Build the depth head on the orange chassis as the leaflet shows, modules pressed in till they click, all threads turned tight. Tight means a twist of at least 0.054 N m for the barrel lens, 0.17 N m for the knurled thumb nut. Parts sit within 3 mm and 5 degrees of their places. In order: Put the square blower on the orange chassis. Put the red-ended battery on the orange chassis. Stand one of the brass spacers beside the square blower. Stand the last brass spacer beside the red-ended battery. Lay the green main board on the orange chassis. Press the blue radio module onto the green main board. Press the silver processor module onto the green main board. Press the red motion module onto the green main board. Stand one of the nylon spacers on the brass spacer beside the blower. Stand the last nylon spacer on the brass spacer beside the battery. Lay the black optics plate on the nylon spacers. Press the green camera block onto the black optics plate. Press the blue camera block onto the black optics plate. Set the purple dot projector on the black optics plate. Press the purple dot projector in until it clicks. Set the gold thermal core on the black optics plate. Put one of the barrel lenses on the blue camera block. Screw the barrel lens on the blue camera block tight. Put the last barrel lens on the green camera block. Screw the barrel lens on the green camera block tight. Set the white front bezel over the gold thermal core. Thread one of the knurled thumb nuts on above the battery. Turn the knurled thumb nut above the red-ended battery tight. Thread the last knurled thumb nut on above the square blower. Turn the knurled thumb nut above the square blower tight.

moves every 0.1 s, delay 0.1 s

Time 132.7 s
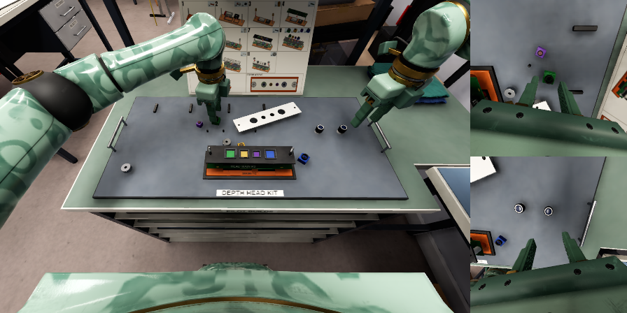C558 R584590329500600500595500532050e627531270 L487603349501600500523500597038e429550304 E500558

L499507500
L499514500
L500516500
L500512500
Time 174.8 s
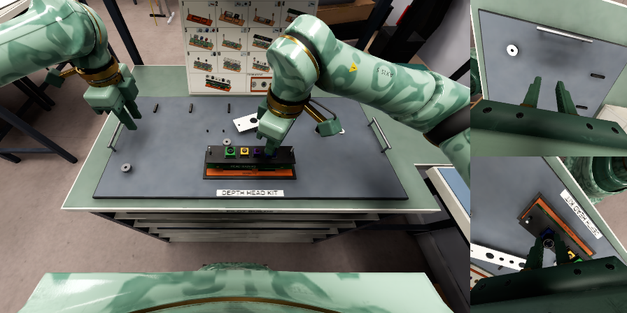C558 R522591309500600500443500418021e591554298 L436590329500600500502500600029e382541281 E500558

R500501499500505500500
hold
hold
R500500500500500500500
hold
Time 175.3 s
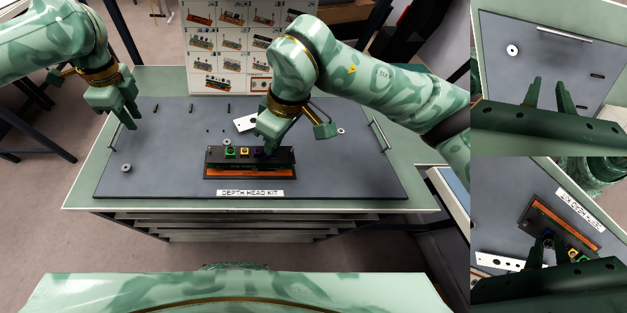C558 R522591309500600500436500423021e591555298 L436590329500600500502500600029e382541281 E500558

hold
hold
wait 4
R500500499500488500510
R500501499500475500508
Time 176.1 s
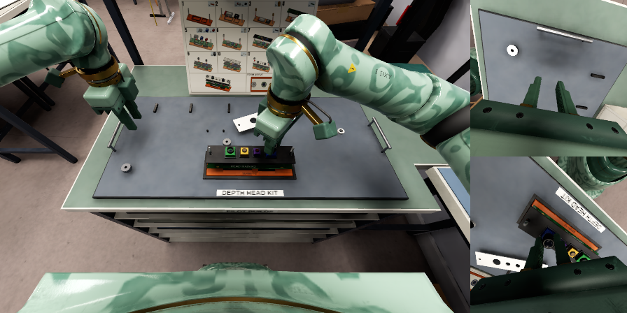C558 R522591309500600500437500422022e591555298 L436590329500600500502500600029e382541281 E500558

R500501499500461501500
R501500500500451501500
R501499500500446501500
R500499499500446500500
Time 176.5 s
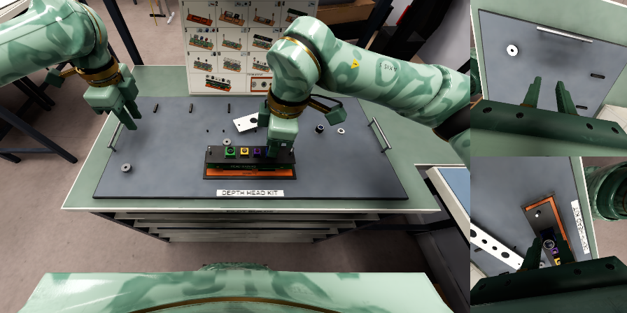C558 R523591309500600500495500400029e592551298 L436590329500600500502500600029e382541280 E500558

R500500499500446500500
R500500500500445501500
R500499500500446501500
R500499499500446501500
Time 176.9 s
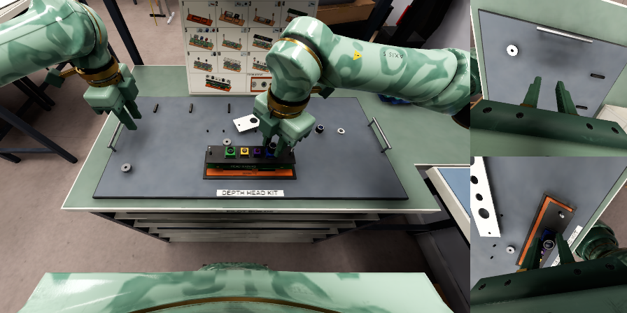C558 R523592309500600499570499429029e593543299 L436590329500600500502500600029e382541280 E500558

R500499499500446501500
R500499500501446501500
R500499500501446501500
R500499499500445500500
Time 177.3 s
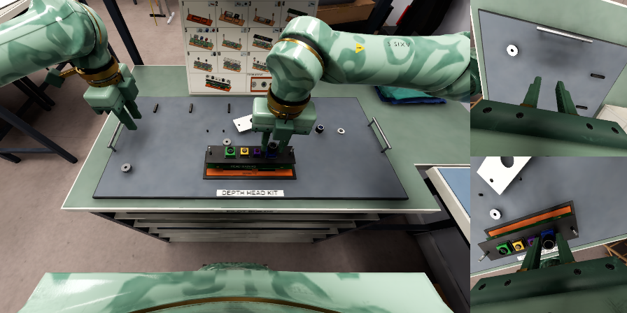C558 R523591309500600500600500492029e594537299 L436590329500600500502500600029e382541280 E500558

R500499499500445500500
R500500500500446501500
R501500500500446501500
R501499499500445501500
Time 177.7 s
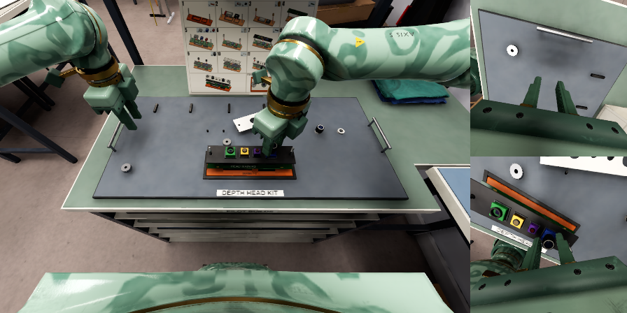C558 R523592309500600499566500575029e594531299 L436590329500600500502500600029e382541280 E500558

R500499499500446501500
R500499500500446500500
R500499500501446500500
R500500499500445501500
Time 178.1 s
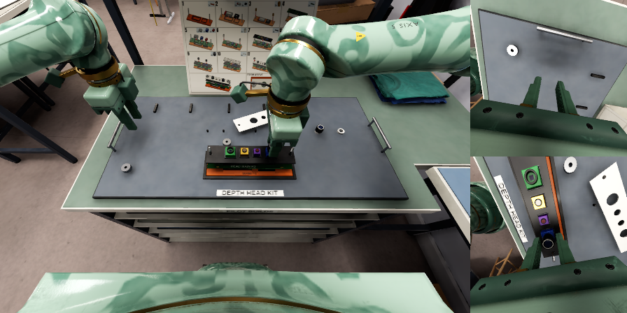C558 R523591309500600499501501600029e593526298 L436590329500600500502500600029e382541280 E500558

R500500499500446501500
R500499500500446501500
R500499500500446500500
R500499500500445500500
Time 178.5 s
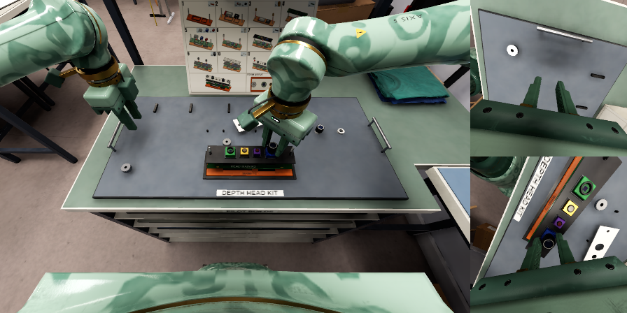C558 R523591309500600499427500569029e593521298 L436590329500600500502500600029e382541280 E500558

R500500499500445500500
R500499499500447501500
R500499499500457501500
R500499500501471500490
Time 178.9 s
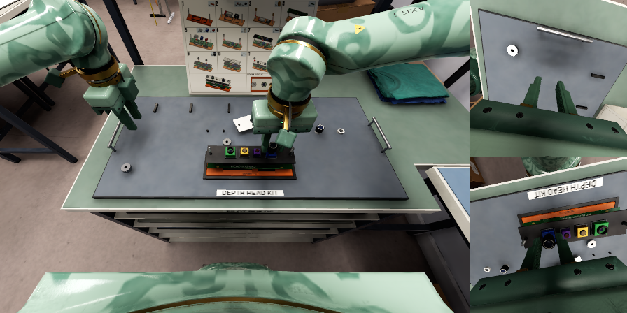C558 R523591309500600499401500486029e592517297 L436590329500600500502500600029e382541280 E500558

R501500500500495499500
R500500499500518500500
R500500499500537500500
R501500499500549500500
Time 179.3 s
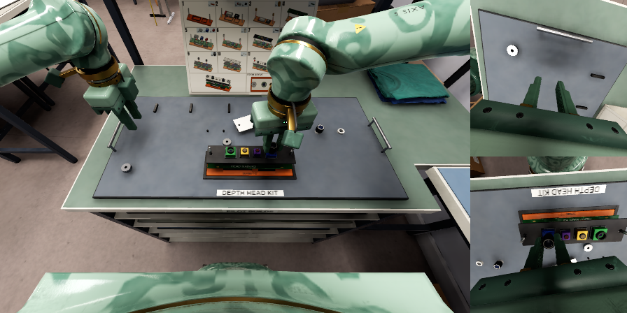C558 R523591309500600500401500490021e592517297 L436590329500600500502500600029e382541280 E500558

R500500500500554500500
R500500500500554499500
R500500500500555499500
R500500499500554500500
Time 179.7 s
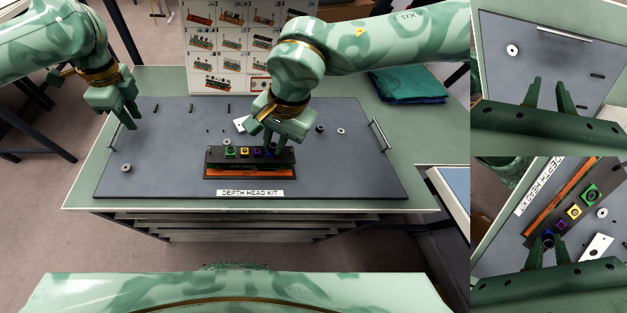C558 R523591309500600500417500556021e592520298 L436590329500600500502500600029e382541280 E500558

R500500499500555500500
R500500499500554500500
R500500500500555500500
R500500499500555500500
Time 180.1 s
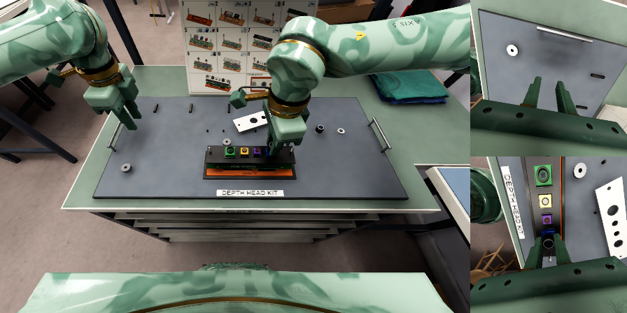C558 R523591309500600500495500600021e593524298 L436590329500600500502500600029e382541280 E500558

R500500500500555500500e502515501
R500500500500554500500
R500500500500555499500
R500500499500554499500
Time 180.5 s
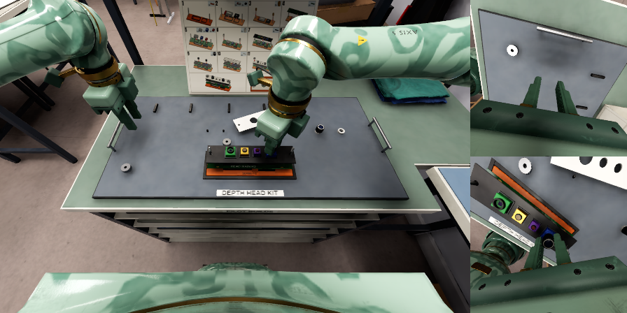C558 R523591309500600500570500571021e594530298 L436590329500600500502500600029e382541280 E500558

R500500500500555500500
R500501500500554500500
R500501500500554499500
R500501499500554499500
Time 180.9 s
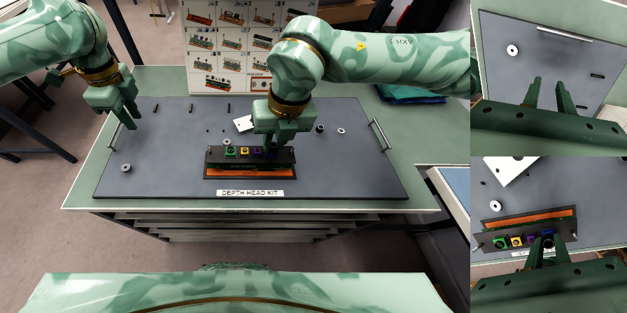C558 R523591309500600500600500507021e594535299 L436590329500600500502500600029e382541280 E500558

R500501499500554500500
R500501499500554500500
R500501500500554499500e498519499
R500501500499553499500
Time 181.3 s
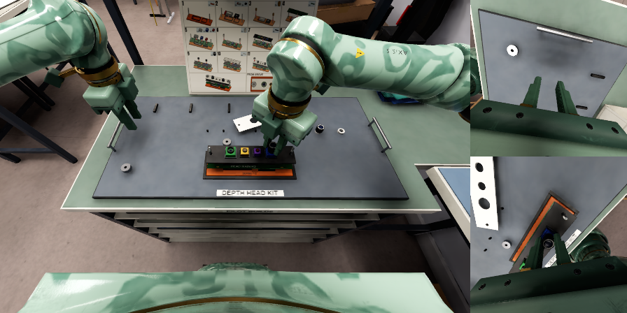C558 R523591309500600500566500425021e594541299 L436590329500600500502500600029e382541280 E500558

R500501499500555500500
R500501499500555500500
R500501499500554499500
R500501499499552499500
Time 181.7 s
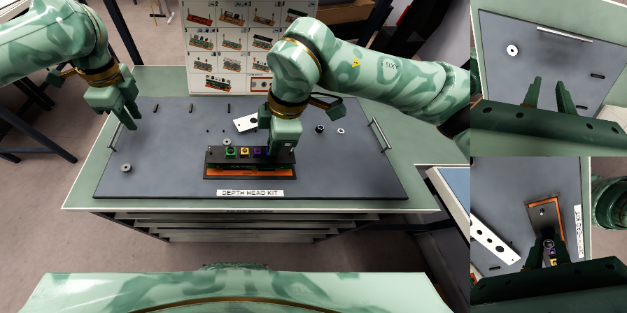C558 R523592309500600500490500401021e593549298 L436590329500600500502500600029e382542280 E500558

R500501499499543500500
R500501499500531500500
R500501499500517500500
hold
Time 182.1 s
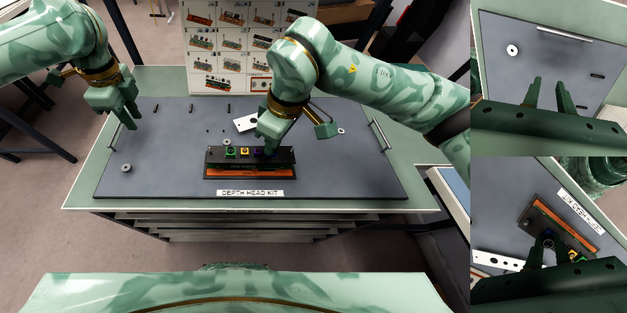C558 R523592309500600500437500422021e591554298 L436590330500600500502500600029e382542281 E500558

hold
R500501499500488500508
R500501499500474500500
R500500499500460500500
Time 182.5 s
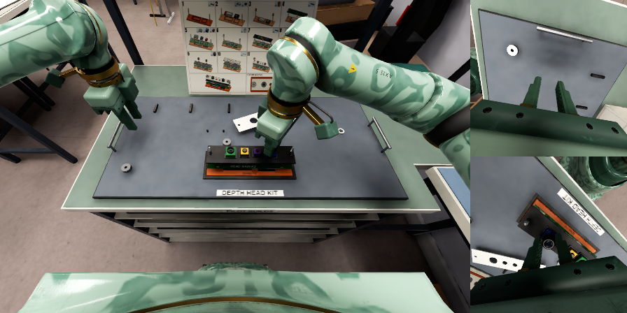C558 R522592309500600500440500420026e591554297 L436590330500600500502500600029e382542281 E500558

R500499500500450500500
R500499500500446501500
R500499499500446501500
R501499499500446501500
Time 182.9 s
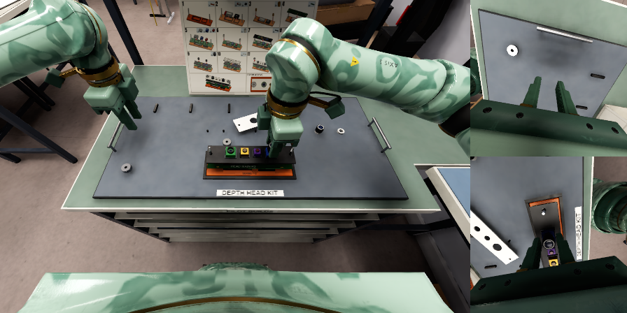C558 R522592309500600499506499400029e593548298 L436590329500600500502500600029e382542281 E500558

R500499500500445501500
R500499500501446501500
R500499499501446500500
R500499499500446500500
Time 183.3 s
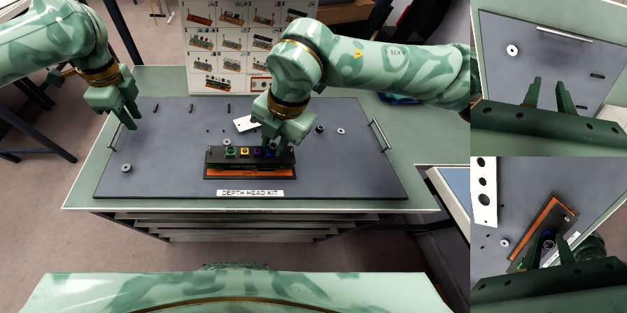C558 R523592309500600500583500444029e594541298 L436590329500600500502500600029e382542280 E500558

R500499500500445501500
R500499500500445501500
R500499499500445501500
R500499499500445501500
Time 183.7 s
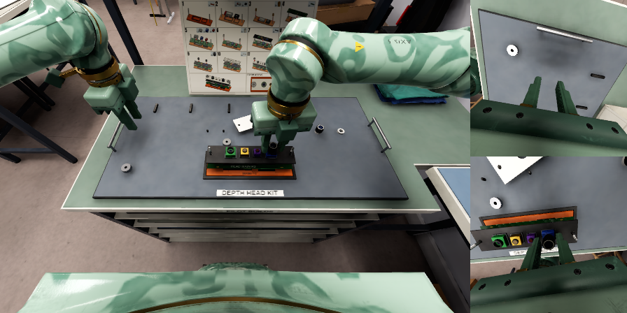C558 R523592309500600499597500523029e594535299 L436590329500600500502500600029e382542280 E500558

R500499500500446501500
R500499500500445500500
R500499500501446500500
R500499499501446501500
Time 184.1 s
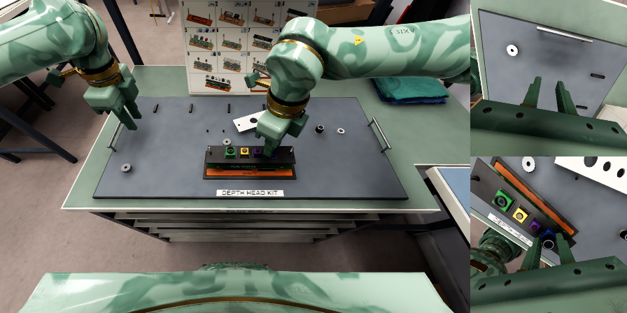C558 R523592309501600499549500587029e593529299 L436590329500600500502500600029e382542280 E500558

R501500499500446501500
R501500500500446500500
R500499500500445500500
R500499499500445501500
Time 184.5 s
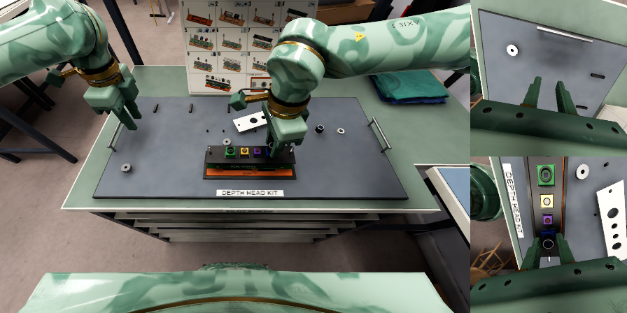C558 R523592309501600500470500595029e593524298 L436590329500600500502500600029e382542280 E500558

R500499499500446501500
R500499500500446500500
R500499500500446500500
R500499499500446500500
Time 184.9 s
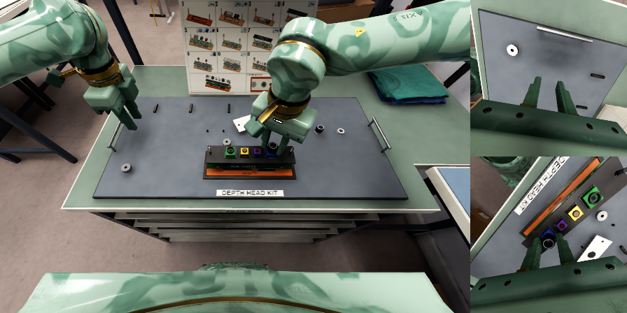C558 R523592309500600500410500543029e592520298 L436590329500600500502500600029e382542280 E500558

R500499499500447500500
R500500499500457500500
R500500500500471500490
R500499500500495500500
